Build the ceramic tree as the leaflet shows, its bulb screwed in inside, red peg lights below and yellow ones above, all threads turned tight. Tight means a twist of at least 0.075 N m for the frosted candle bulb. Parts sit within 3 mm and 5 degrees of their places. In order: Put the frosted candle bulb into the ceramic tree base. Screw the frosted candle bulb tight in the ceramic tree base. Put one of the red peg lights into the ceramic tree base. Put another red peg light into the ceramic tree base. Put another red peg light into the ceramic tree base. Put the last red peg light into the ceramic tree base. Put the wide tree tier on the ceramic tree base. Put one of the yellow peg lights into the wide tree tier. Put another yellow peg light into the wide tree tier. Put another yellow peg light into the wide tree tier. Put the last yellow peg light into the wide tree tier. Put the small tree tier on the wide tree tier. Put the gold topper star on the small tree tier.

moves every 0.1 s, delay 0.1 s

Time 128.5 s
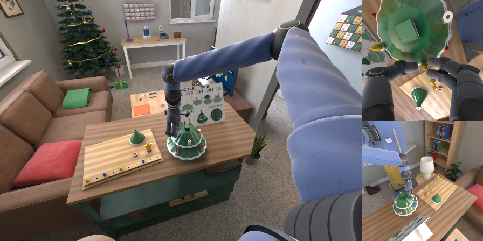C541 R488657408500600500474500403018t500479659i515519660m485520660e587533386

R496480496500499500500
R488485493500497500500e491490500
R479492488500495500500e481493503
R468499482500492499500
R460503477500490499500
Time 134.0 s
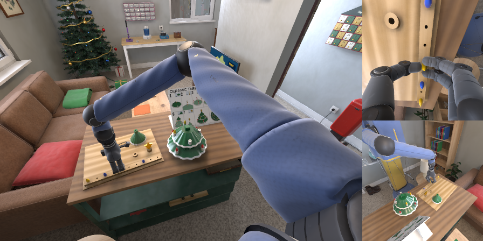C541 R413683366500600500540500408000t500487658i515508660m485510660e508548387

R500499499m500498499
hold
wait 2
R505491501
R513482505500499500500
R525475509
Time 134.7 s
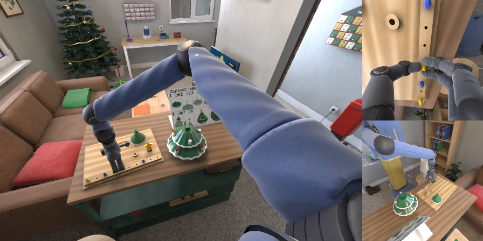C541 R415682367500600500540500408000t500487659i515508659m485510660e509547387

R534473513500498500500
R540472515500498500500e541476506
R543473517500498499500t500503498m500497499
R543474517499498499500
R544474517499497499500
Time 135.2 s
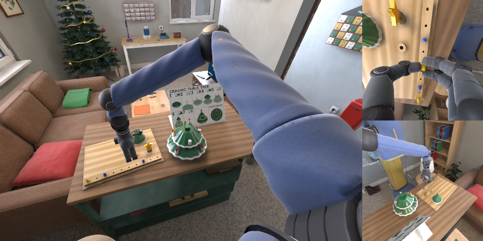C541 R433668375499600500543501410000t500487658i515508659m485510660e529535390

R545475518
R546476518500498500500e550484498
R545477518500497500500e549484496
R546477518500497499500e548485494
R546479519500498499500e548487492
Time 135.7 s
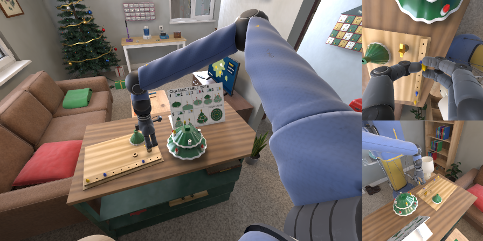C541 R457656385499600500548501412000t500487658i515508659m485510660e557526390

R546480518500498499500e547490491
R547480519500498499500e547491489
R548480519500498499500e548491487
R547482518499497499500e544495487
R547483519500497499500e544496486
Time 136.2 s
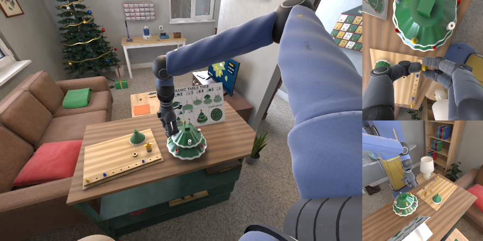C541 R483645396499600500551501414000t500487658i515508659m485510660e583519384

R548486519500498499500e543499485
R549489519500498499500e541501484
R548492519500498499500e539503484
R546498518500498499500e536505485
R537507514500498499500e526509490
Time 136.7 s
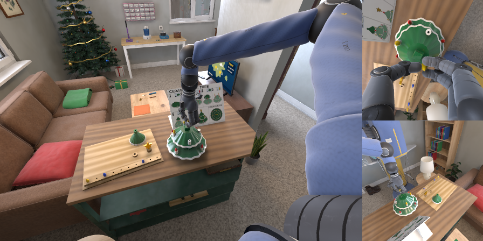C541 R509639407499600499555500417000t500487658i515508659m485510660e607518375

R525514510e517512495
R513518505501499499500e507512500
R503517501e502509502
R499509499
hold
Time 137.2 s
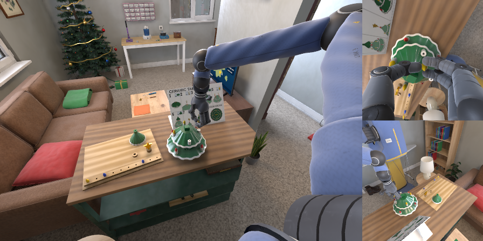C541 R521646412500600500557500418000t500487658i515508659m485510660e614522372

R500498498
hold
hold
hold
R501506502
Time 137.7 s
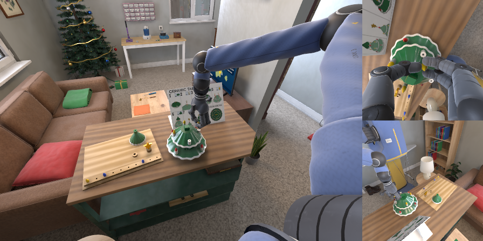C541 R521647412500600500557500418000t500487658i515508659m485510660e615523373

R504513504
R504516504
R503514503
R501510500
R500506499
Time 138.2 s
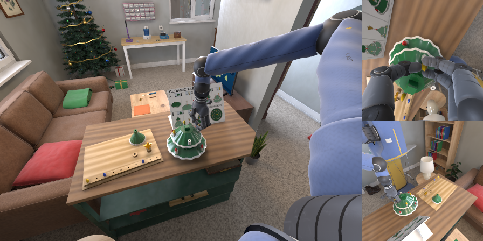C541 R523654414500600500557500418000t500487658i515508659m485510660e614526374

R499504498
R499504498
hold
hold
hold
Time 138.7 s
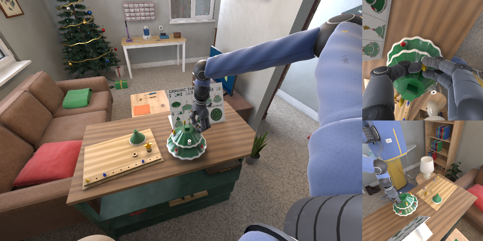C541 R523657414500600500557500418000t500487658i515508659m485510660e614528374

R499501499
R499502499
R500503499
R500502499
hold
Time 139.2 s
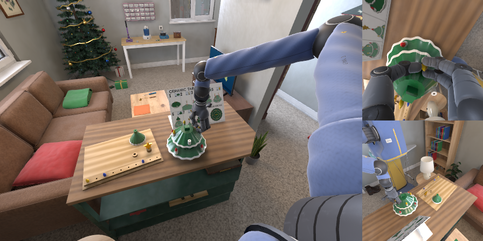C541 R523659415500600500557500418000t500487658i515508659m485510660e614529374

R499499499
Rt500501499i500501500m500500499
Rt500496500i500507501m500505500
Rt500492501i500511501m500509500
R499499498t500492501i500511500m500509500
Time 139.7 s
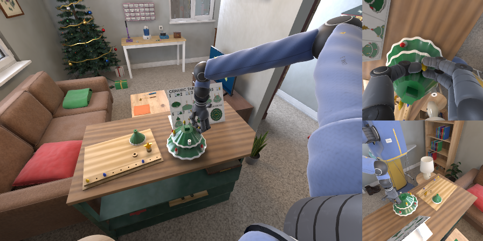C541 R523659415500600500557500418002t500486658i515510659m485511660e614529375

Ri500509500m500508500
Rt500498500i500504500m500503500
Ri500500501
Ri500499500
Ri500499500
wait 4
R500498498
hold
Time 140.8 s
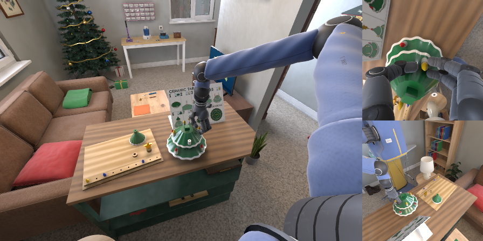C541 R523659415500600500557500418019t500479659i515520660m485520660e614529375

hold
hold
R499491499
R499483499e502491497
R498476498
R495472496
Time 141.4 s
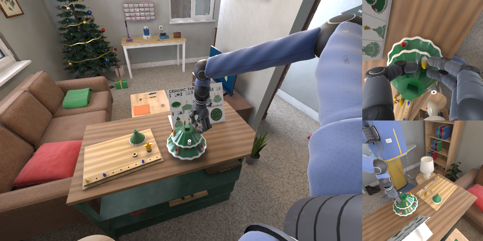C541 R523656414500600500557500418019t500479659i515520660m485520660e614527374

R483472491500501500500
R470475487
R459482482500501500500e471488511
R452489479499502500500e465491514
R450494477e461495515
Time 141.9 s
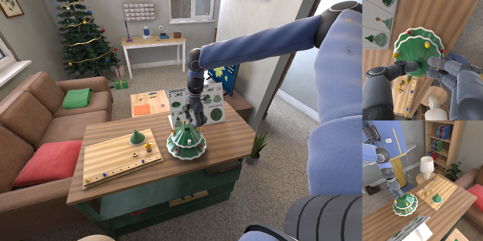C541 R512644410500600501556501417019t500479659i515520660m485520660e607520375

R450497477500502500500e460498515
R450499477e459499514
R450501476500502500500e457502514
R450503476e455504513
R449504477500502501500e455504511
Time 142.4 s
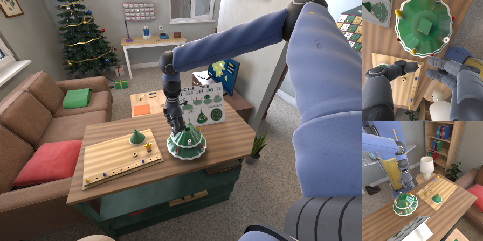C541 R485643398500600500553500415019t500479659i515520660m485520660e584517383

R449506476e455506510
R450506476500502501500e453506508
R450506478
R450508477500502500500
R451509477
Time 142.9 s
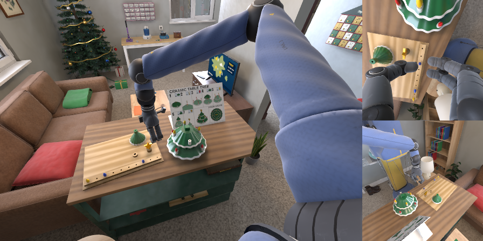C541 R458647386500600500550500414019t500479659i515520660m485520660e558519388

R450509477500501501500e450511501
R450510477500502501500e451510499
R450510477
R451511477500502501500
R452512478
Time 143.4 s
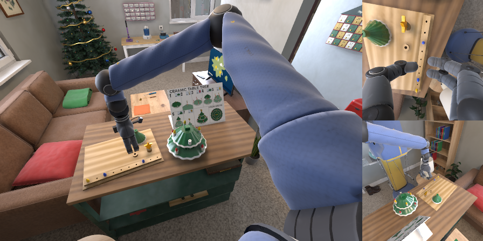C541 R432652374500600500547499412019t500479659i515520660m485520660e530524388

R452513478501502500500e451515492
R452513478e450513489
R450514477501501501500e451514487
R452515477500502501500
R453516478
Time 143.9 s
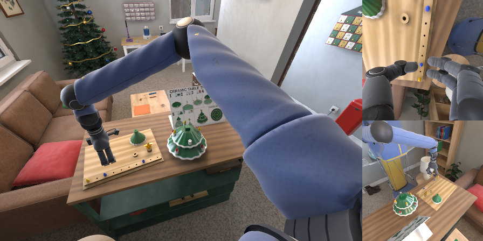C541 R408659363501600500545499411019t500479659i515520660m485520660e503532383

R453518479501502501500
R454520479
R456522479501501501500e457522479
R465523483e463520480
R475522488501501501500
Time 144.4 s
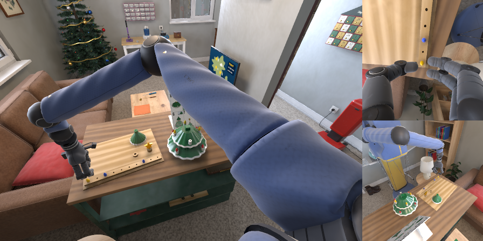C541 R381671351501600499542499409019t500479659i515520660m485520660e478542373

R487519494
R496515498
R500508499
hold
R500499499500500500500
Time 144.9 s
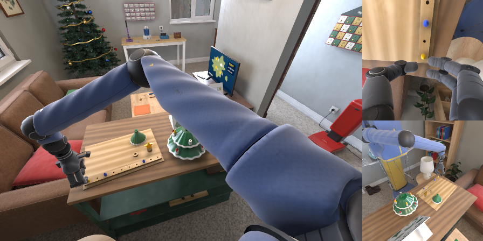C541 R374680348500600500541500409019t500479659i515520660m485520660e471549369

hold
hold
hold
hold
R501499500
hold
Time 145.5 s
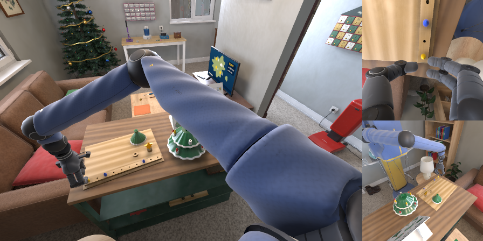C541 R374681348500600500541500409019t500479659i515520660m485520660e471549369

hold
hold
R503508501
R505517503
R505521502
R503519501
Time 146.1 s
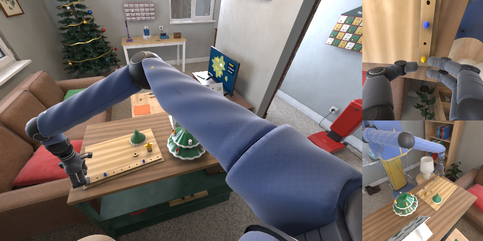C541 R375684349500600500541500409019t500479659i515520660m485520660e471552369

R501513500
R500508499
hold
hold
hold
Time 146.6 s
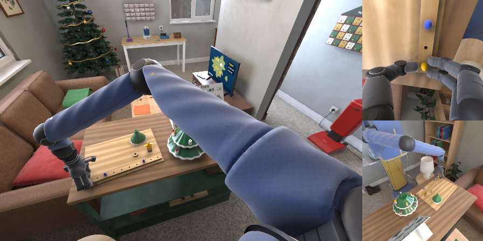C541 R376691350500600500541500409019t500479659i515520660m485520660e471557369

Rt500505500i500495500m500495500
hold
Ri500495500
Rt500504500i500495500m500495500
Ri500495500m500495500
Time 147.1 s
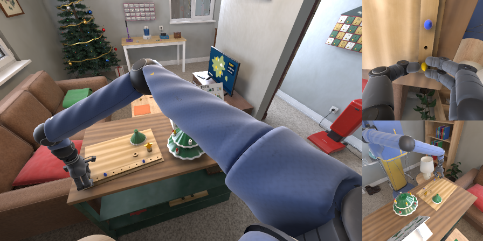C541 R376691350500600500541500409009t500483659i515515660m485516660e471557369

Rt500503500i500495500
Rt500504500i500495500m500495500
Rt500499500i500495500m500495500
Rm500495500
Rt500501498i500499498m500499499
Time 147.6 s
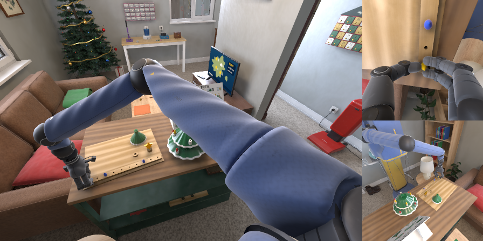C541 R376691350500600500541500409002t500485659i515509661m485510660e471557369

Rt500505497i500498498m500499498
hold
Rt500505498m500498499
hold
R500497499
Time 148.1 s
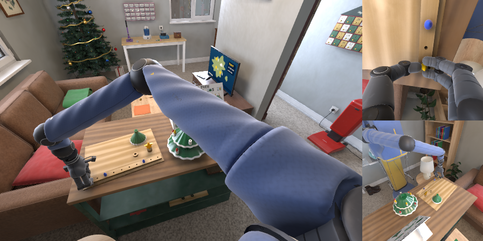C541 R376691350500600500541500409000t500487658i515509660m485510660e471557369

R500494499i500498499
R500491499
R500488499
R500485499
R500484499
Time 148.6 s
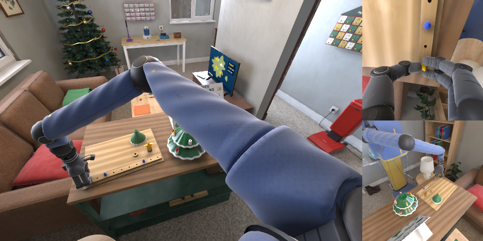C541 R376687350500600500541500409000t500487658i515509660m485510660e472555369

R500487499
R500493499
hold
hold
R507492501500499500500e505492503
